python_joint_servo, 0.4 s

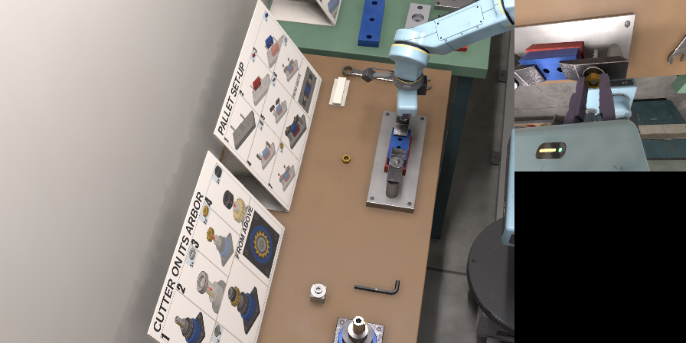R joints -16 11 -7 112 -17 68 162, 461 67 115, 0 0 -100, 12 -99 0, 18. Torso joints 445. Base. Camera 419 1350 1617, 19 -56 -81, -97 -22 -7
arm.servo_j([-0.279, 0.185, -0.130, 1.952, -0.296, 1.179, 2.833])
arm.gripper.move(0.018)
torso.move(0.445)
base.move(0.000, 0.000, 0.000)

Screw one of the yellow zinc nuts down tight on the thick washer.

arm.servo_j([-0.272, 0.184, -0.126, 1.950, -0.297, 1.182, 2.794])
arm.gripper.move(0.000)
